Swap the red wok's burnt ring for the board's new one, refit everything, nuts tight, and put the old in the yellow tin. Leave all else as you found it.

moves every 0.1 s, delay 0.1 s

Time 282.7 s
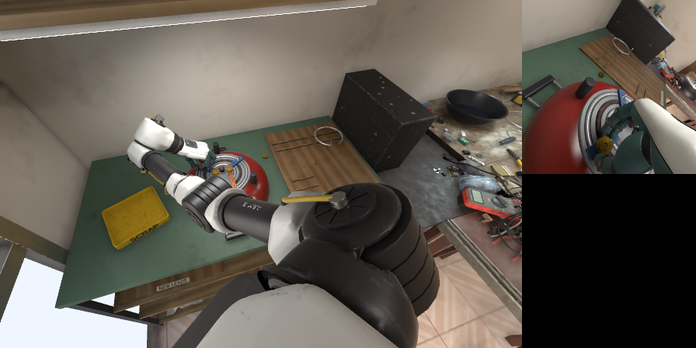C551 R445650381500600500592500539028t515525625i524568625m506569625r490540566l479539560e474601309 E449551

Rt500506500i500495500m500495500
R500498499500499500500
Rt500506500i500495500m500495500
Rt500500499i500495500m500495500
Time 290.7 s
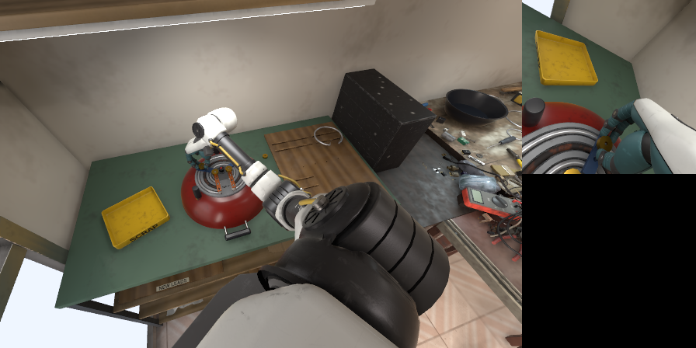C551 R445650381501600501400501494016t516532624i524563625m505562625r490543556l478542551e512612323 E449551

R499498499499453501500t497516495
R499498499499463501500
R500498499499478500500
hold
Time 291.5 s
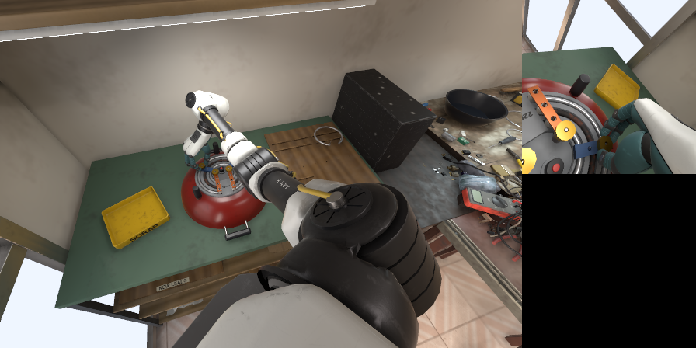C551 R445650381500600500423500436016t515532624i524563625m505562625r490543556l478542551e499600330 E449551

R499496499500510500500t501500500i500500501m500499500
R500496499500524500500t500498500i500502500m500502500
R500496498500538500500t500496500i500504500m499504500
R501496497500547500500t500495500i500505499m500506500r500499502l500499501
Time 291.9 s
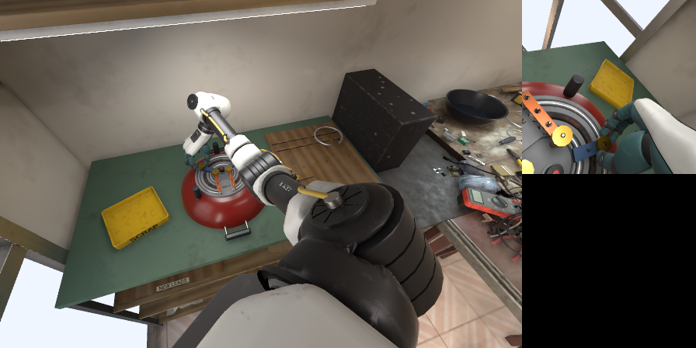C551 R445650381501600500411501455020t515529625i524565626m506563625r490543556l478542551e508607326 E449551

R501495497500552501500i500503499m500504500r500496503l500500503
R500496498500555501500m501502500r500499505l500499503
R499496498500556500500r500499503l501497504
R498497498500555500500t500500499r500501505l501498504
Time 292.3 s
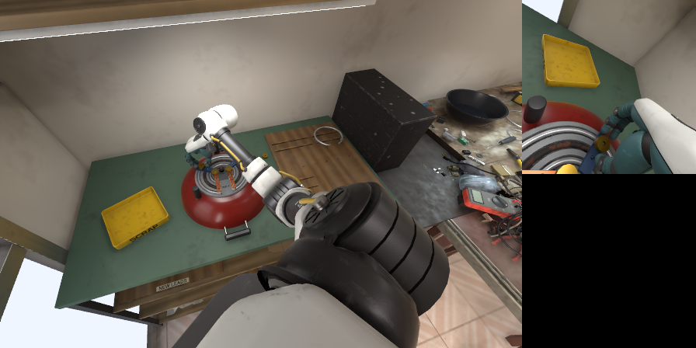C551 R445649381500600500403500526028t515525625i524568625m506568625r490541560l478541554e516619315 E449551

R498498498501556500500l501499503
R499499499501556499500r500501503
R500499499500557499500r500500502l500500502
R500499499500556499500
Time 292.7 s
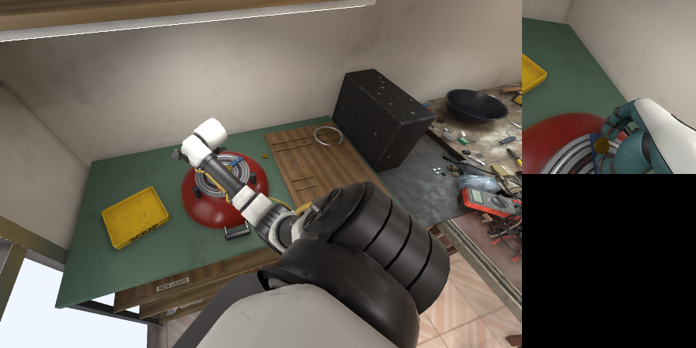C551 R445648381500600500450500586028t515525624i524569625m506568625r490541564l479539558e505625301 E449551

R499500499500556499500r500499501
R499501498500556499500r500499501
R499501498500557499500
R499501498500557499500
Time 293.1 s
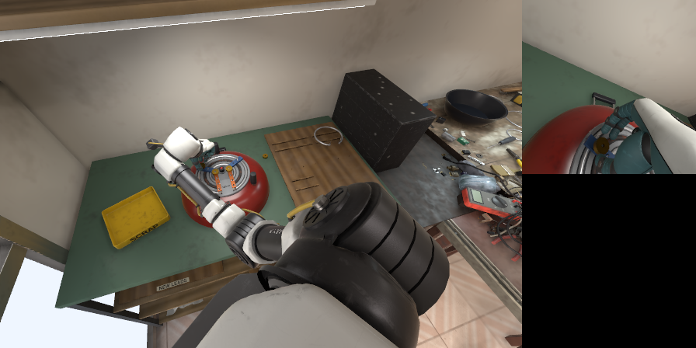C551 R445649381499600500525500597028t515525624i524569625m506568625r490540566l478539559e489619299 E449551

R499500499499556499500
R500499499499551499500
R501499498500542499500
R501499497500528499500
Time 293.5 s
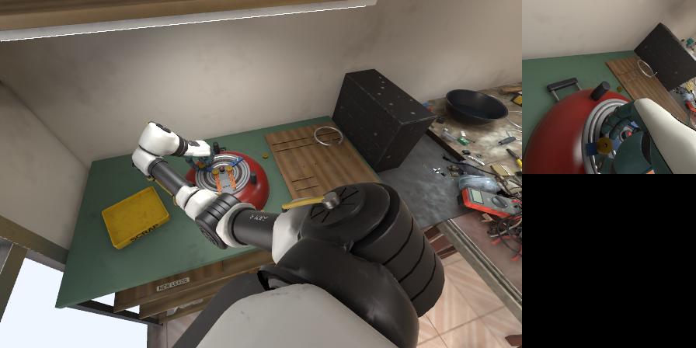C551 R445650381500600500583500555028t515525624i524569625m506568625r490540566l478539559e476605307 E449551

R501498498500513500500
hold
R501498498500500500500
R500498498
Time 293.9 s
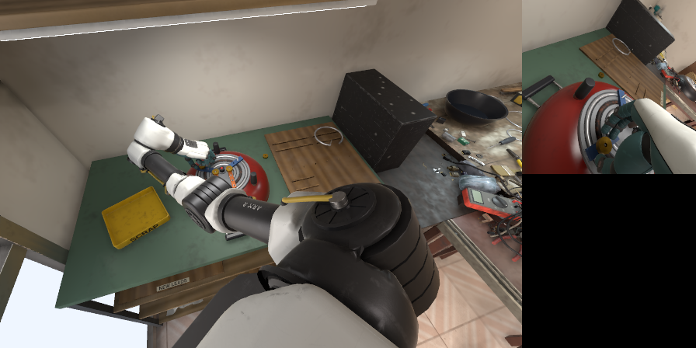C551 R445650381500600500592500539028t515525624i524569625m506568625r490540566l478539559e474601309 E449551

hold
Rt500506500i500494500m500496500
Rt500509500i500491500
Rt500505500i500496500m500496500
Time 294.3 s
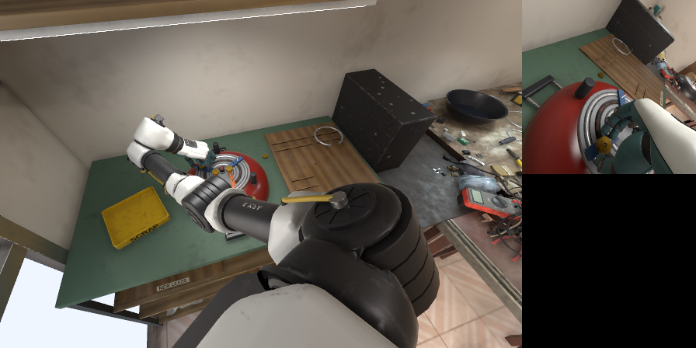C551 R445650381500600500592500539023t515527624i524565625m506566625r490540566l478539559e473601309 E449551

R501498499500499500500t500497500i500496500m500496500
Ri500501500m500496500
R501498499500498500500t501504499i499499499m500500499
R500498498501496500500t501512498i499496499m500498499r500500498l501501498
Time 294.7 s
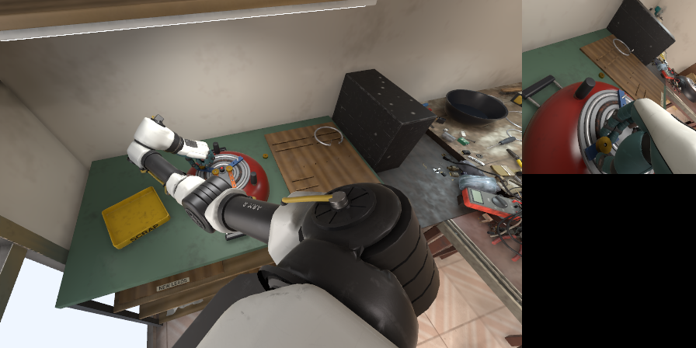C551 R445650381500600499592500540021t515526624i524562625m506562625r490540566l478539559e474601309 E449551

R500498498501492500500t502517496i499493498m500496498r500500497
R500499498500484500500t501513497i499495499m500496499r500500497l501500497
R500499499500468500500i499494498m500496498r500500497l500500498
R501499499500454500500r500500497l500500498
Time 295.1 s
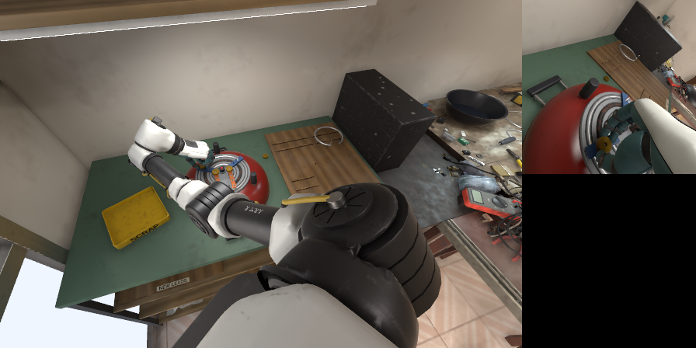C551 R445650381500600500583500555017t515530624i523562625m506562624r490540563l479539557e478608305 E449551

R501499499500447500500t501513496i499493498m500495498r500500497l500500498
R500499499500445500500t501515496i499492498r500500497l501501498
R500498499500445500500t501517495i499491497m500495498l501501498
R500498499500445501500r500501497l500501498
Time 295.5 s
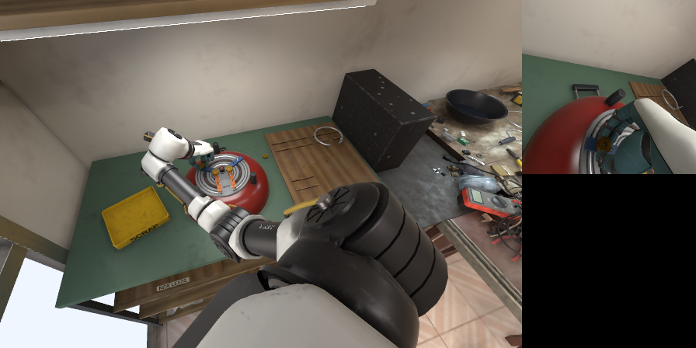C551 R445650381500600499525501597017t515530624i524562625m506561624r490540559l479540554e492621298 E449551

R500499499500445501500l500500498
R500498499501446500500l500501498
R500498499501445500500r499501499l500501499
R500499499500445500500
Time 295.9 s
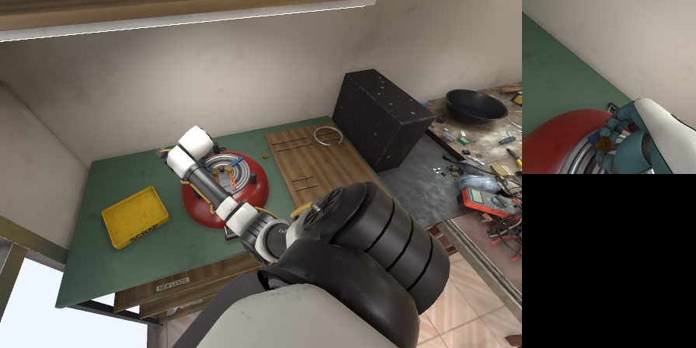C551 R445650381501600500451500587016t515530624i524562625m507561624r490541557l479541551e508625303 E449551

R500499498499445500500
R500498498499445500500r500502499
R500499498499445501500
R500499499499446501500
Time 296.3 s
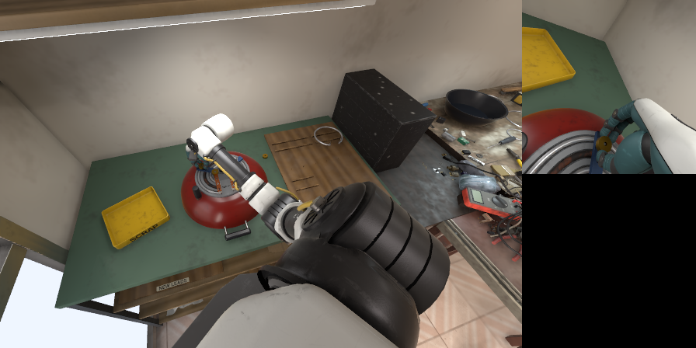C551 R444650381501600501404501529016t515530624i524562625m507562624r490543556l478542551e516618316 E449551

R500498499499445500500
R500498499499447500500
R500498498499454500500
R500498498500464500500
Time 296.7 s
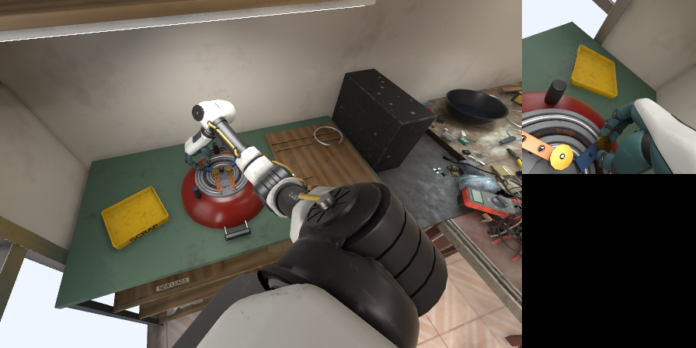C551 R444650381500600500410500457016t515530624i524562625m507562624r490543556l478542551e504605327 E449551

R501496498500480500500
R501495498t501510497i499493498m499497499
R501495498500499500500
hold
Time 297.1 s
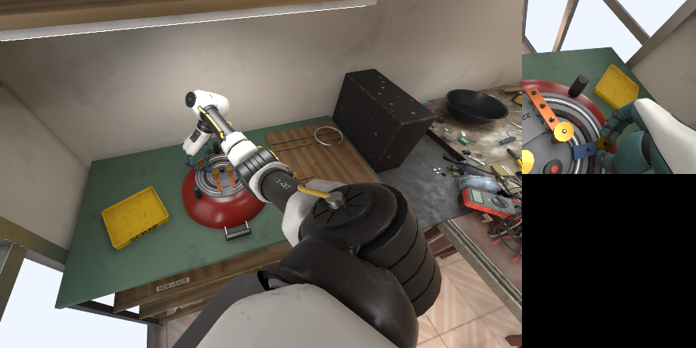C551 R445650380500600500423500436017t515530624i524562625m506562624r490543556l478542551e499600329 E449551

Rt501511497
hold
hold
R500492498500501500500
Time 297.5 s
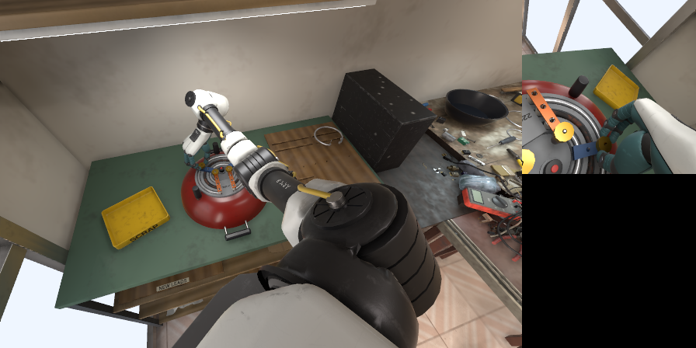C551 R445649381500600500423500436017t515530624i524562625m506562624r490543556l478542551e499599329 E449551

R501483498500503500500
R503477500501509500500
R506475501501515500500
R514481504500519500500
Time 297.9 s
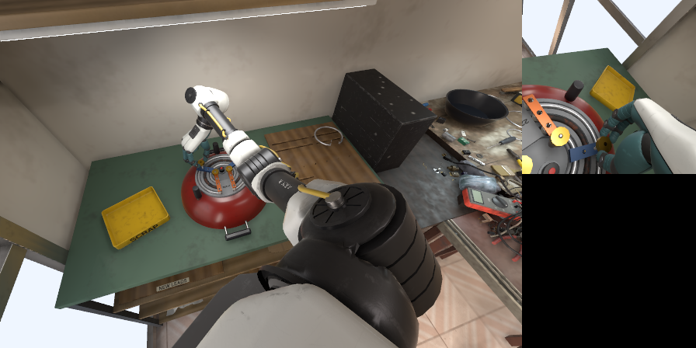C551 R445643381500600500418500443017t515530624i524562625m506562624r490543556l478542551e504602329 E449551

R522489507500520500500
R527496510500520500500t502512497m500496499
R528498511500520501500t502511497i498493498
R529499511500521501500
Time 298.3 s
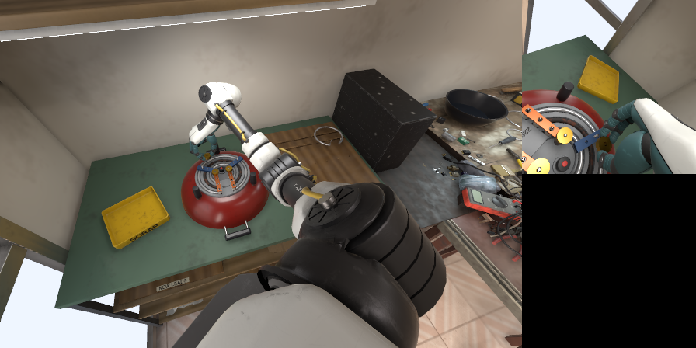C551 R454640385500600500405500467017t515530624i524562625m506562625r490543556l478542551e520606330 E449551

R529498510500520500500
R529498510500520500500
R529498511500520500500
R529498511500521500500
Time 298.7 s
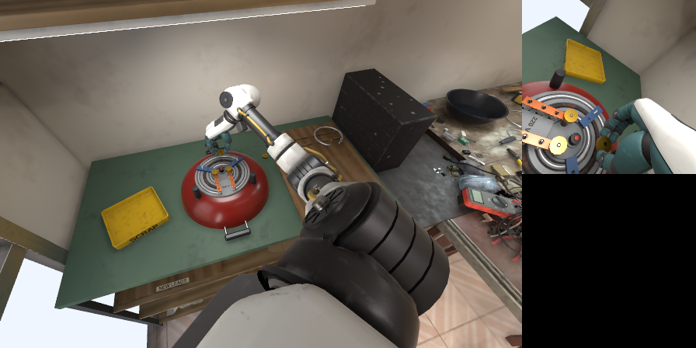C551 R465640390500600500400500496017t515530624i523562625m506562625r490543556l478542551e537605330 E449551

R529498511500521500500
R528498510500520500500
R529498511500520500500
R529499511500521500500
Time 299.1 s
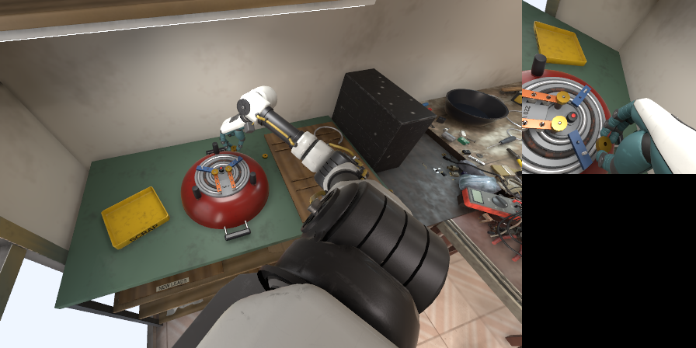C551 R477640395500600500403500524017t515530624i523562625m506562625r490543556l478542551e553599329 E449551

R528499511500521500500
R528500511501520500500t500511497
R527502510501520500500
R525505509500520500500
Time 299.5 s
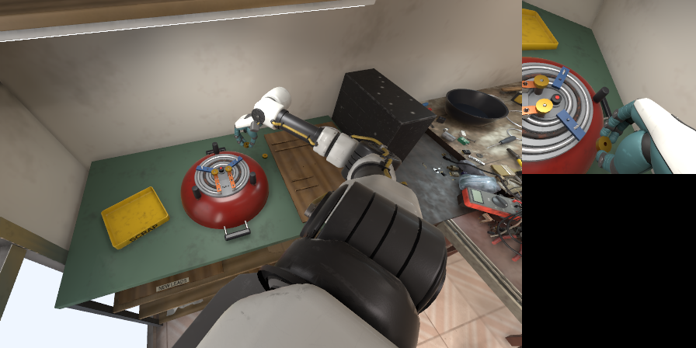C551 R489640400500600500414500551017t515530624i523562625m506562625r490543556l478542551e565589329 E449551

R524508509500521500500
R523512509500521499500
R521516508500521499500
R520519508500520500500
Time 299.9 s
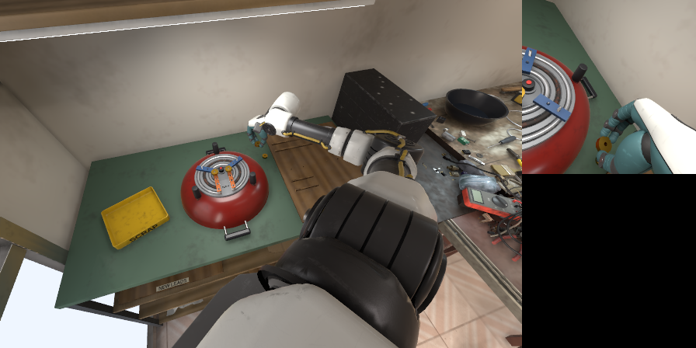C551 R498645404500600500432500574017t514530624i523562625m506562625r490543556l478542551e569588327 E449551

R519521507500520500500
R519521507500520500500
R518521507500521500500i499492497
R518522507501521499500i499492498
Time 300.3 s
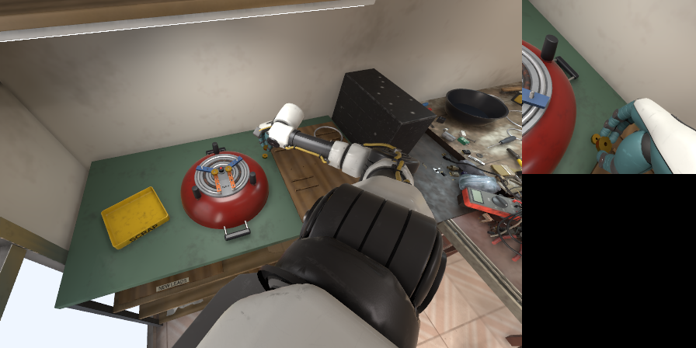C551 R506654408500600499456500590017t514530624i523562625m506562625r490543556l478542551e567596323 E449551

R519522507501521499500
R519522507500520500500
R519522507500520500500
R517524507500520499500
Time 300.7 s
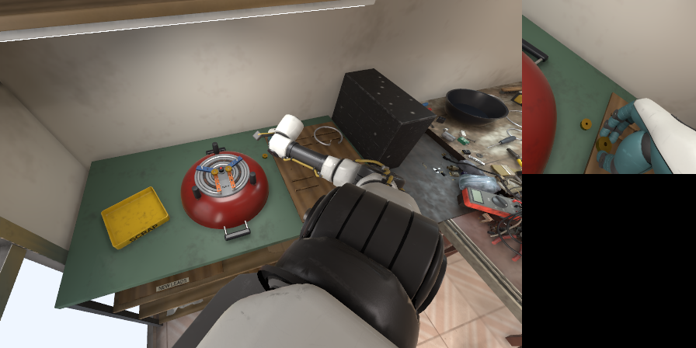C551 R514663411500600499484500599017t514530624i524562625m506562625r490543556l478542551e562604319 E449551

R514526506501518499500i499492497
R509525503501514500500t502513497i499491497m500495498
R504521501500508500500t502515496
R501512500500504499500t502513496
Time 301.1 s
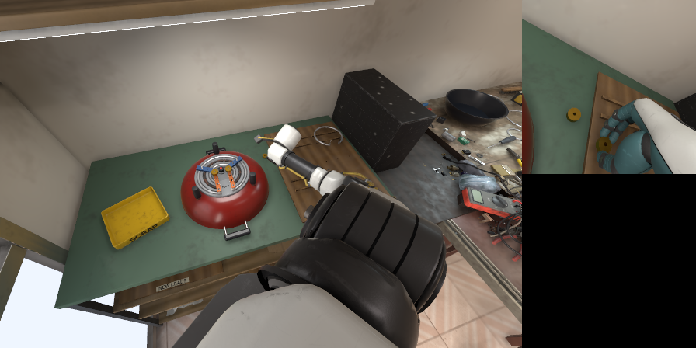C551 R520674413500600500507500600017t514530624i524562625m506562625r490543556l478542551e553611317 E449551

R500504499t501511497i498493498m500497499
hold
Rt502513497i498492498m500496499
Rt502512497
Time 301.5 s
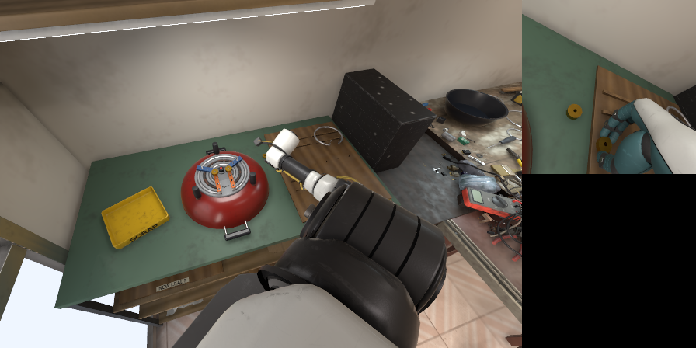C551 R520676414500600500509500600017t514530624i523562625m506562625r490543556l478542551e552612317 E449551

Rt501509498i499494498m500497499
Rt500503499i500498499m500499499
Rt500499500i500501500m500501500
Rt500497500i500504500m500504500
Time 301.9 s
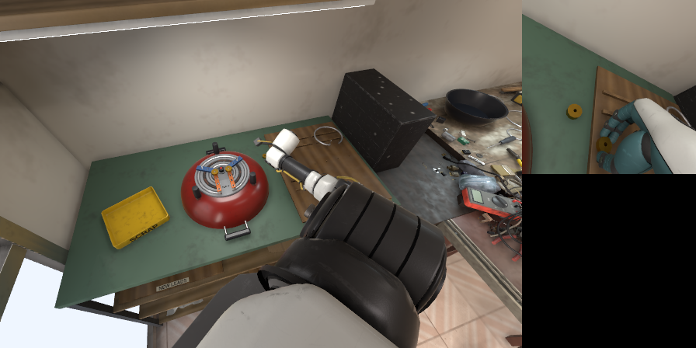C551 R520676414500600500509500600018t514529624i523562625m506562625r490543556l478542551e552612317 E449551

Rt500495500i500507500m500506500
Rt501494500i500507500m500507500r500499502l500500503
Rt501497500r500498506l500499504
Rr500499504l501497504
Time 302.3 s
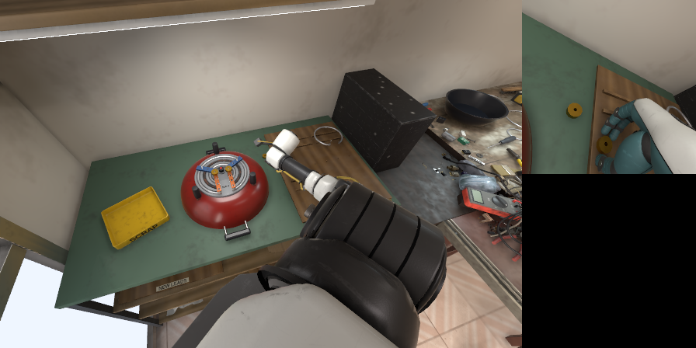C551 R520677413500600500509500600031t514523624i523570625m506569625r490542557l478542553e552612316 E449551

Rr500498506l501498504
Rr500499505l501499504
R499498500r500499504l500500503
Rr500500502
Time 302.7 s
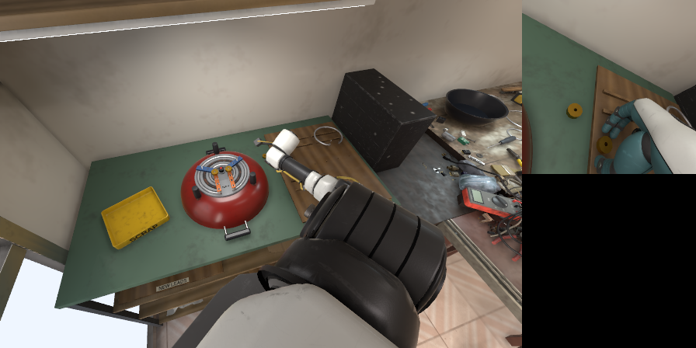C551 R520677413500600500509500600032t515523624i523571625m506570625r490540565l479539558e551612317 E449551

Rl500500501
hold
hold
R498489498
R496479496
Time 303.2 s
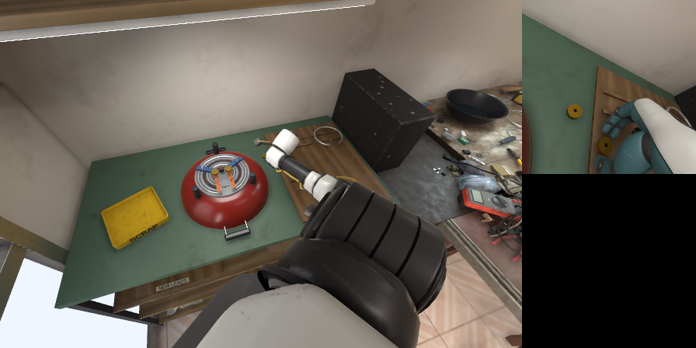C551 R519676413500600500509500600032t515523624i523571625m506570625r490540566l479539560e552612317 E449551

R488468490500501500500
R480462484500503500500
R475457480500504500500
R473455479500504500500
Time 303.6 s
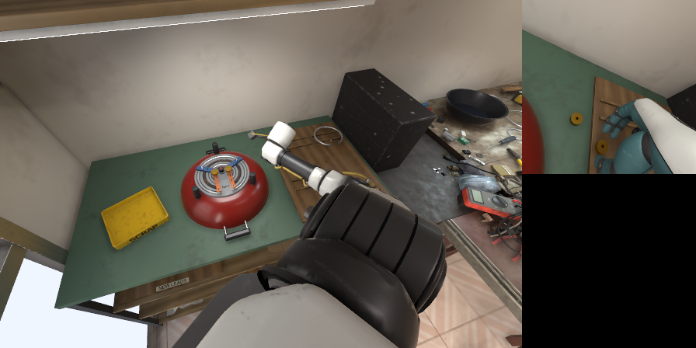C551 R513662408500600500512500599032t515523624i523571625m506570625r490540566l479539560e557609317 E449551

R471454478500504500500
R470456478499505500500
R467461475499507500500
R463468472499510500500
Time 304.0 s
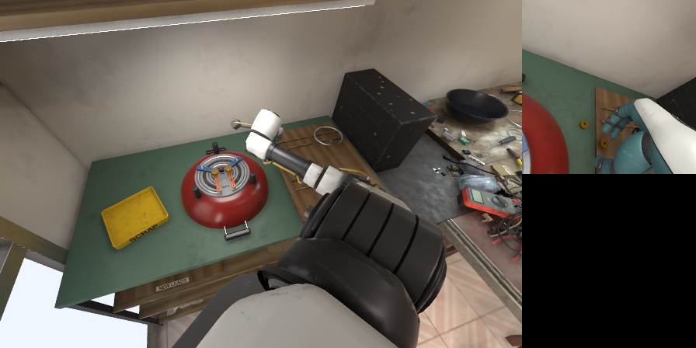C551 R501645399500600500519500598032t515523624i523571625m506570625r490540566l479539560e553610318 E449551

R459480469500514500500
R455489467500516500500
R454495466499518500500
R455497466499518500500
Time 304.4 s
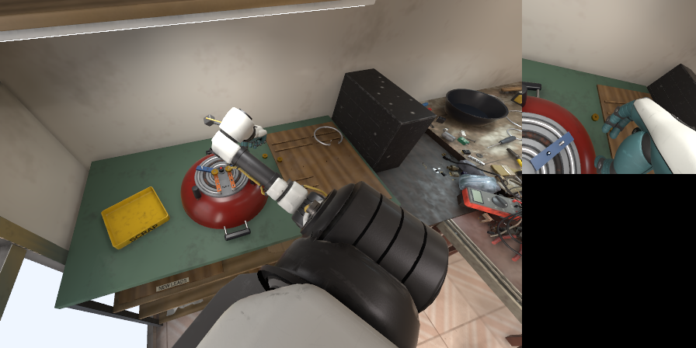C551 R485639387500600500540500592032t515523624i523571625m506570625r490540566l479539560e526623310 E449551

R459498469500516500500
R466499474500514500500
R479504482500512500500
R489508490500510500500
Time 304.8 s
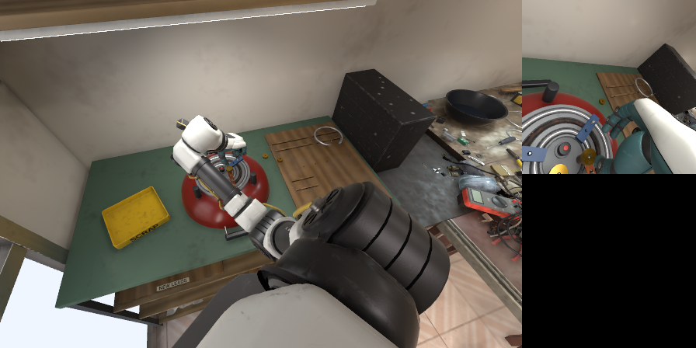C551 R472640376500600500558500581032t515523624i523571625m506570625r490540566l479539560e505625301 E449551

R497506496
hold
R500499499500500500500
hold
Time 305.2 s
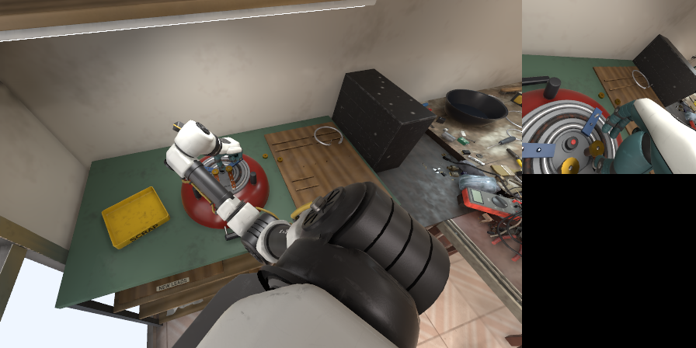C551 R471642376500600500562500579032t515523624i523571625m506570625r490540566l479539560e503625299 E449551

hold
R500501498500505500500
R500505498500510500500
R500508498500510499500
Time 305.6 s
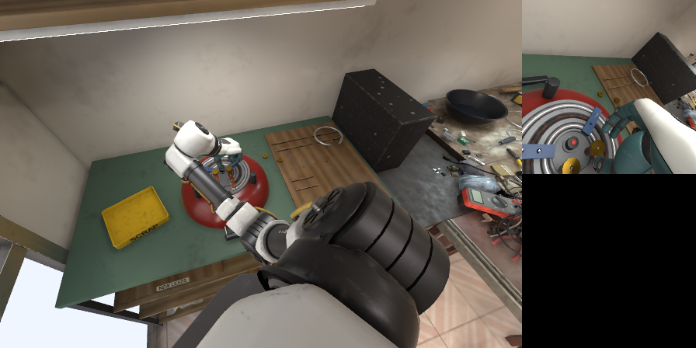C551 R471643375500600500567500574032t515523624i523571625m506570625r490540566l479539560e502624300 E449551

R499509499500508499500
R499509499500510500500
R500507499500513500500
R500504498500510500500
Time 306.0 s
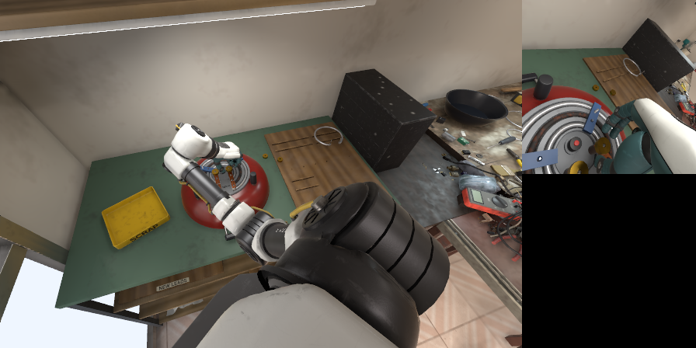C551 R470647375501600500577500564032t515523624i523571625m506570625r490540566l479539560e500623300 E449551

hold
hold
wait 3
R501499499
hold
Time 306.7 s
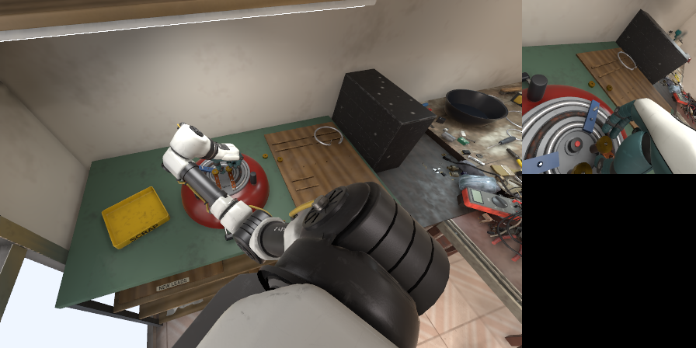C551 R470648375501600500579500561032t515523624i523571625m506570625r490540566l479539560e499623301 E449551

hold
hold
Rt500511500i500489500m500489501
Rt501507499i500497500m500498500l500500499
R500498498500499500500t500503500i500496500m500497500l501500500
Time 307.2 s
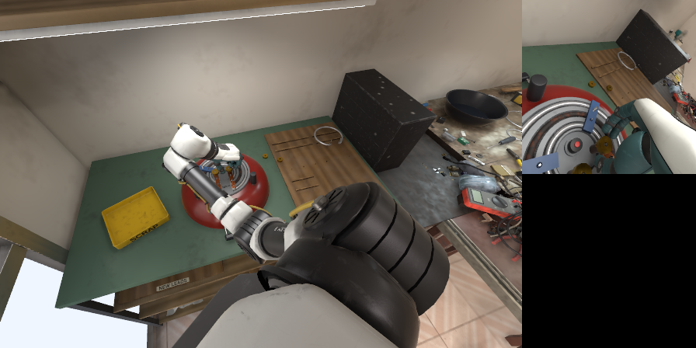C551 R471648375501600500579500561022t515528625i523565626m506565626r490540566l478539560e499623300 E449551

Rt500504499i500497499m500497499
R500498499500498500500t501515496i499490498m500491498r500500498l500500498
R500498499500497500500t503525491i498486496m500487495r500500497l500500497
R500498499500492500500t503528489i498485495m500487494r500500497
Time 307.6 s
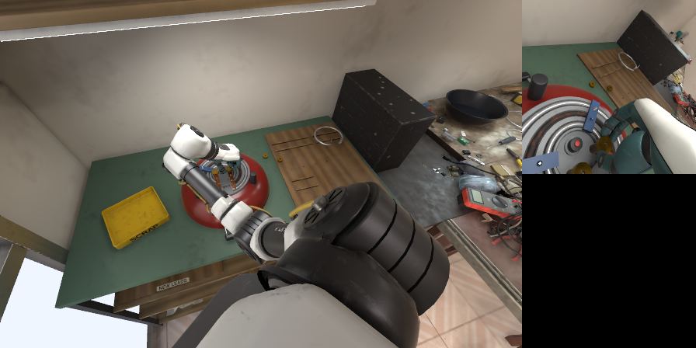C551 R471648375501600499578500563017t515531624i523563625m506562625r490540565l479539558e500623300 E449551

R500498499500485500500t503528489i498485495r500500497l501501497
R501498499500470501500m499487495r500500497
R500498499500456501500r500500497l501501498
R500498499501447500500r500500497l500500498
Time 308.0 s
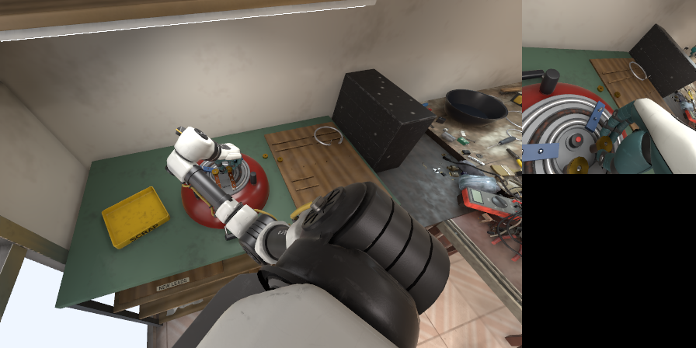C551 R471648375500600499556501583015t515531624i524562625m505561625r490540561l479540555e508627297 E449551

R501498499501445500500
R500498499500445500500r500501497l500500498
R500498499500445500500
R500498499500445500500
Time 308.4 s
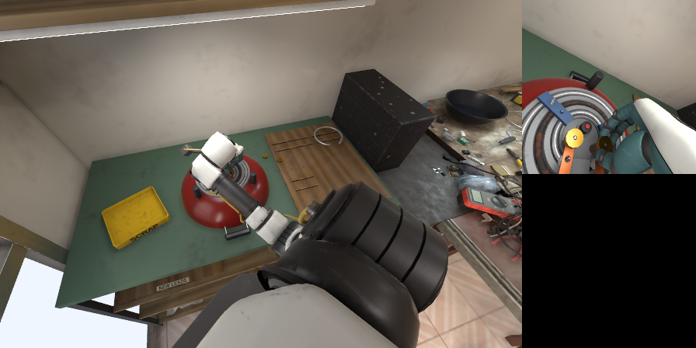C551 R471648376501600500483500599014t516531624i524561625m505560625r490541557l479540552e531628300 E449551

R500498499500445501500m501489495r499501499l500501499
R499498499499446501500
R499498499499448500500
R499498498499450500500t501528489m500488494r500502499l500501500
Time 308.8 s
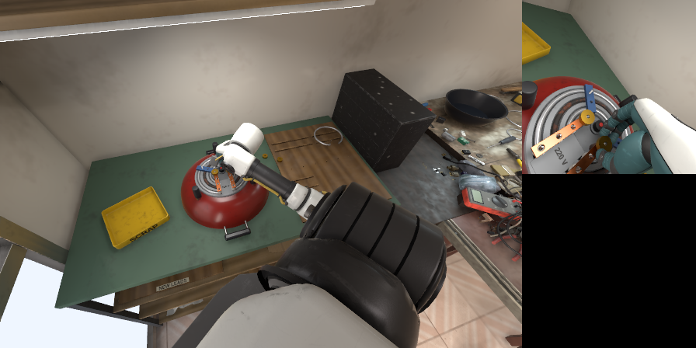C551 R470648375501600501420500560015t516532624i524562625m506561625r490542556l478541551e552614314 E449551

R499498498499452500500
R500498499499452501500
R500498499500451501500
R500498498500450500500
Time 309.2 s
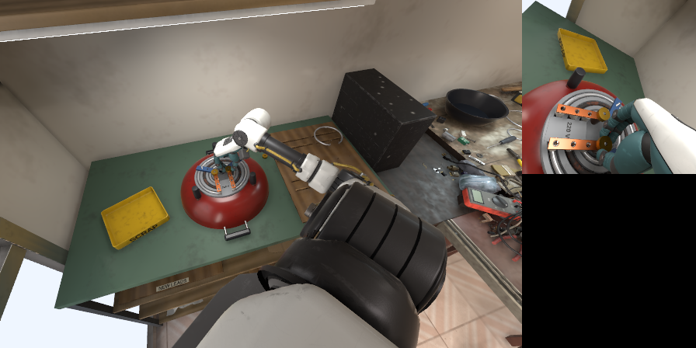C551 R470648375500600500400500496015t515532624i524562625m506561625r490543556l478542551e549607324 E449551

R499498498500448500500t501524490i497487495m499488494
R499498498499449500500t500518494i498490497m499491496
R500498498500457500500
R500498498500469500500t501522492i498489496m500490496
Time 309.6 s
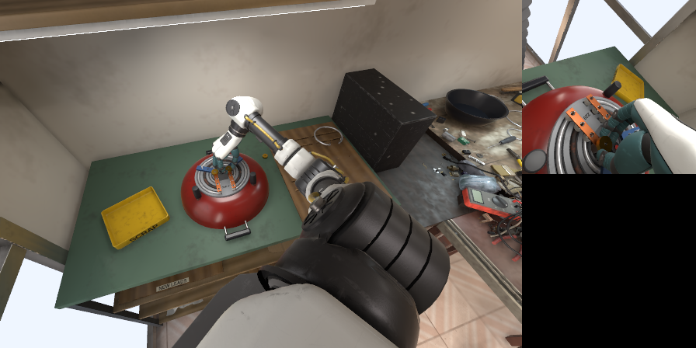C551 R470648375499600500426500432015t515531624i524562625m505561625r490543556l478542551e528606329 E449551

R500498498t502525490i498488495m500489495
R500498498500495499500t502528489i498486495m500488495
hold
Ri497487495
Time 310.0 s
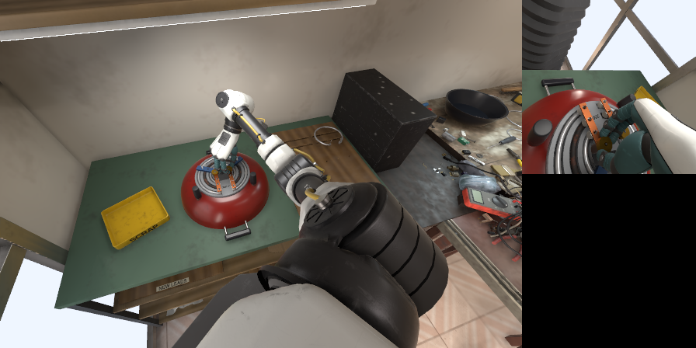C551 R470648375499600499442499418014t515531624i525561625m506561625r490543556l478542551e522606330 E449551

R500498498501501500500t502523491i497490496m500490495
R500497498501505500500t501509498i499496499m500496499
R500497498501510500500t500499500i501501500m500501500
R500496499501526500500t500497500i501503500m500503500
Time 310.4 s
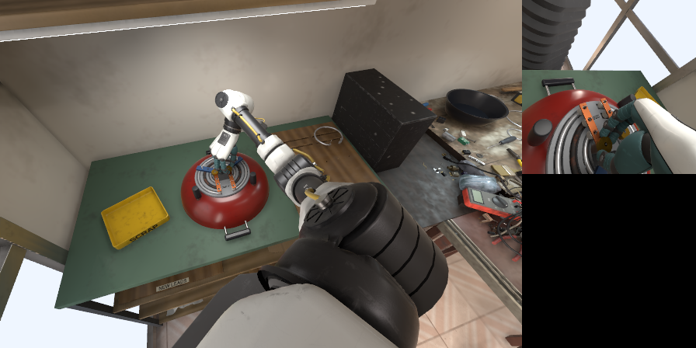C551 R470648375499600500439499421016t515530624i524561625m506561625r490543556l478542551e525606329 E449551

R501496499501543500500t500496500i500505500m500505500
R502496499500552500500t501496500i499506500m500506500r500499502l500500502
R501496498500553500500t501498500r500498506l501498505
R499496498500552501500i499502500r500498504l500499503
